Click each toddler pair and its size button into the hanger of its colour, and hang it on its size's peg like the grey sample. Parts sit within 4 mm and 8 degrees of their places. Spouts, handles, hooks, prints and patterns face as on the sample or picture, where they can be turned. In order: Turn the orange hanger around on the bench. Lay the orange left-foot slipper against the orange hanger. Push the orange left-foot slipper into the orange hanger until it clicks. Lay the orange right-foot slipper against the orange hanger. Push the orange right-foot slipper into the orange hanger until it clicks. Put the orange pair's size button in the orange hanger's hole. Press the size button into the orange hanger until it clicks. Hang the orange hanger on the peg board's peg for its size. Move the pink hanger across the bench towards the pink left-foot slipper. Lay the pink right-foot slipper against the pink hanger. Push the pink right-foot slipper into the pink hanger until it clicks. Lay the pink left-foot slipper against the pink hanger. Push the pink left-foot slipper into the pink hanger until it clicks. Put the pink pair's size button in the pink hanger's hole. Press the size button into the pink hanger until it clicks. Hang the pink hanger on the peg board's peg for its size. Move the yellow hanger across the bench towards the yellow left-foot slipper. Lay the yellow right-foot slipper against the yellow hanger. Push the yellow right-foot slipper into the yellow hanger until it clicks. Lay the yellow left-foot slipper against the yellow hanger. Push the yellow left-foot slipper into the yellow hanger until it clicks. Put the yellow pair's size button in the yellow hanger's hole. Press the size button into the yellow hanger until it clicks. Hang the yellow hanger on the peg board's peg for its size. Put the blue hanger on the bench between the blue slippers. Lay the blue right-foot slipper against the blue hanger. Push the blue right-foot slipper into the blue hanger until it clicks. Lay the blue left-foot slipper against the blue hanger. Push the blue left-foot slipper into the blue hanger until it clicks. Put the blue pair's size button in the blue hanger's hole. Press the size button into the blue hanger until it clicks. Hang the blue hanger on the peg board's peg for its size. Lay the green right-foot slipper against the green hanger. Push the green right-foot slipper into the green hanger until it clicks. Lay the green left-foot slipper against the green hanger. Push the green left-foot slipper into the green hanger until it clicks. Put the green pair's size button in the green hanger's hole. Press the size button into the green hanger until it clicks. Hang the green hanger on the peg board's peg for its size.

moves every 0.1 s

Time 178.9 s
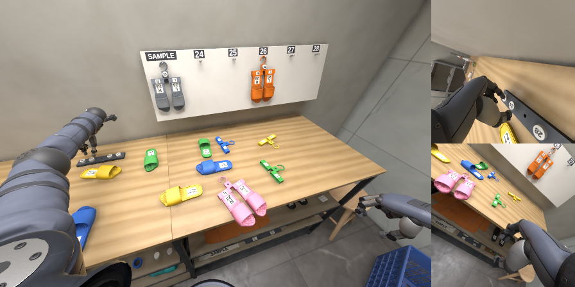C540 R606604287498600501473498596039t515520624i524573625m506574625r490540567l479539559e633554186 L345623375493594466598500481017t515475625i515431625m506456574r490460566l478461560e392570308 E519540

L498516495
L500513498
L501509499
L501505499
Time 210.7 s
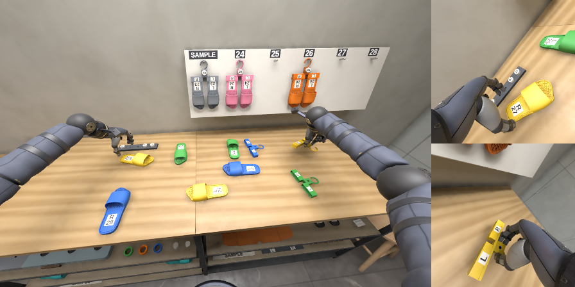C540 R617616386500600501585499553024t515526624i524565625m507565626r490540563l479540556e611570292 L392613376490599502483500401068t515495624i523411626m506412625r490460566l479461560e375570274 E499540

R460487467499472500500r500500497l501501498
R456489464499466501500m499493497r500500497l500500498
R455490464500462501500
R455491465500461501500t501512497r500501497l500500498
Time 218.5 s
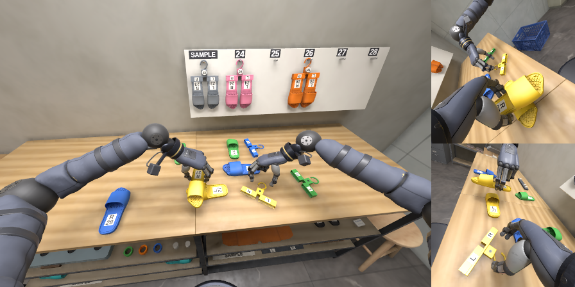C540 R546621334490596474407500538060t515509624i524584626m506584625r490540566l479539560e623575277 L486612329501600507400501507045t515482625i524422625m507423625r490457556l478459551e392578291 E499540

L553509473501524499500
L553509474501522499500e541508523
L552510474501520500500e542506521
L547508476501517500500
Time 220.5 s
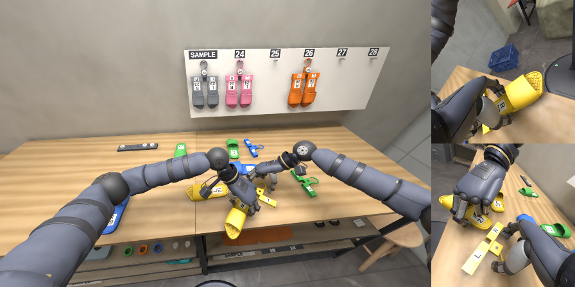C540 R546630332490596474407500538060t515509624i524584626m506584625r490540566l479539560e622578276 L524629311503600506414500551045t515482624i524422625m506423626r490457556l478459551e427589304 E499540

R499504498 L503505503
R499501499 L503502505
L504500505
L504500505
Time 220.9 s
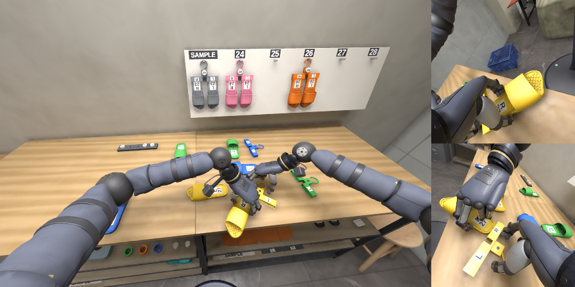C540 R546631332490596475407500538060t515509624i523584625m506584625r490540566l479539560e622578275 L525631313502600505414499551048t516484624i524421625m506422626r490457556l478459551e430589305 E499540

R500501500m500501501 L503499506
Ri501501500 L503500507
L503500508
L504500508
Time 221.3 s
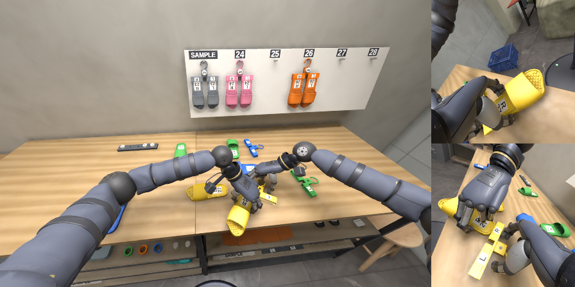C540 R546631333489596475408500539061t515509624i521584625m506585626r490540566l479539560e622578276 L527631315502600505414499552050t518485625i525419625m506420626r490457556l478459551e432589305 E499540

Ri503501500 L504500509t496486497
L504501509
hold
hold
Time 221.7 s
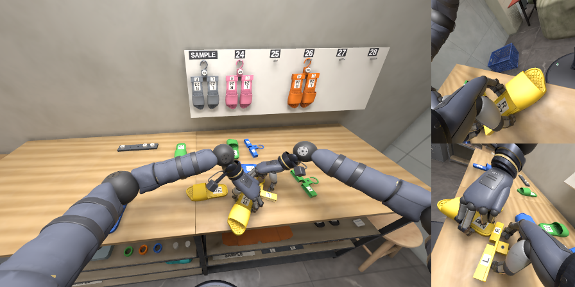C540 R546630333489596476408499539061t515509624i521585625m506585626r490540566l479539560e623578276 L528631316502600505414500552053t519487624i525418625m506420626r490457556l478459551e433589306 E499540

Lt493484498m500508498
Ri504499500
hold
Lt500482498i499508499
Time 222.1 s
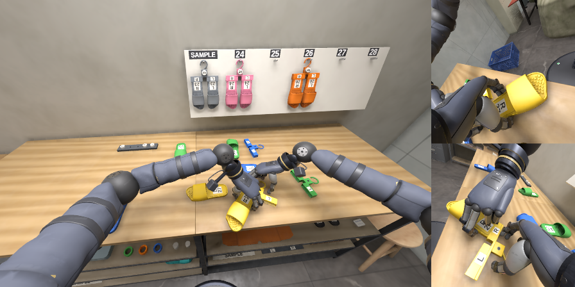C540 R546631332489596475408500538060t515509624i525584625m506584625r490540566l479539560e623578275 L528631318502600505414499551055t513489624i524419625m507419626r490457556l478459551e433589305 E499540

hold
Ri500501501
R500501500m500500499 L499499500500497499500t502482498
R500501502 L499499500500495499500e493497500
Ri500501500 L500499503500496500500
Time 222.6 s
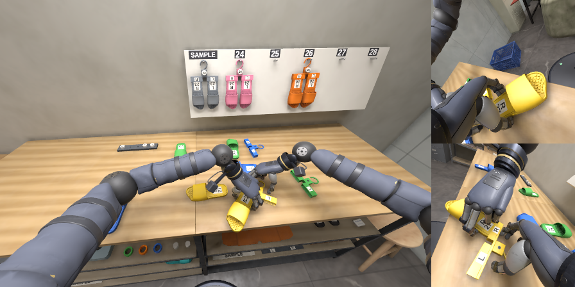C540 R546631332489596475407500538061t515509624i525585626m506584625r490540566l479539560e622579276 L528631317503600506413500549055t513489624i524419625m507419626r490457556l478459551e432589305 E499540

Ri499500500m500500501 L502500504
R501500500i499499499 L502500503t503482498
hold
hold
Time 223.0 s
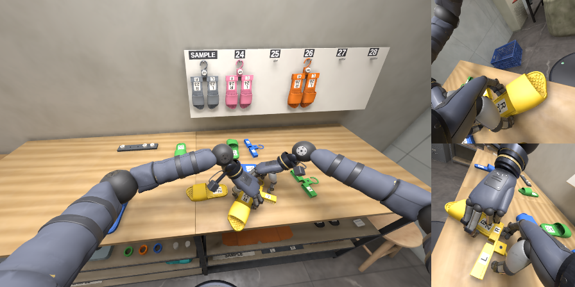C540 R546631333490596475407500538061t515509624i523585625m507585625r490540566l479539560e622579276 L528631319503600506412500547055t514489624i524418625m507419626r490457556l478459551e432588306 E499540

Rm499500500
hold
R499501501500497500500 L500500499501498500500
R498501506500489500500 L501500496501492499500
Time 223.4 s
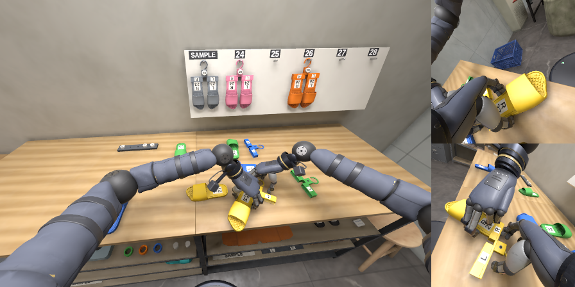C540 R546631333490596475407500537061t515509624i523585625m506584625r490540566l479539560e622579276 L528631319503600506412500547055t515489624i524418625m507419626r490457556l478459551e432588306 E499540

R497501508500486500500 L502500496501489499500
R497500506500491500500 L502500499501492500500
Rm500502501 L503500503501496500500
Rm500503501 L503500504
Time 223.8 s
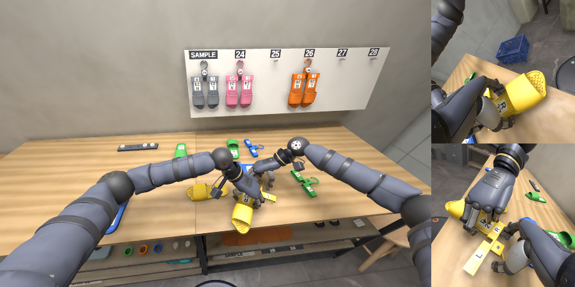C540 R545631335493596473403499524060t515509624i523584625m506583625r490540566l479539560e618580281 L529631318503600508406500535055t515489624i524418625m507419626r490457556l478459551e431588305 E499540

L503500505
L501500504
hold
Ri502501501
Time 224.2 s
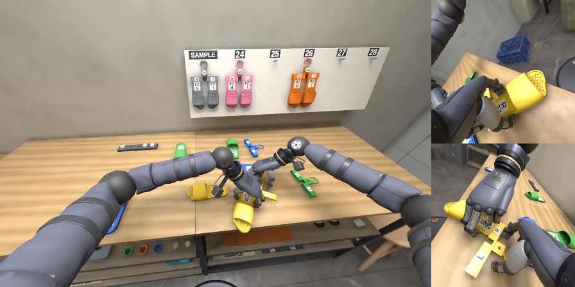C540 R545631335493596474403499524060t515509624i522584625m506585625r490540566l479539560e618580281 L530631319503600508406500535055t517489624i524418625m507419626r490457556l478459551e431588305 E499540

R499501498
Ri503501501 L500500501500500500500t500489499i499505500m500505499
Ri503501500 L500500500t500498500i500501500m500501500
Lt499501500i500499500m500499500
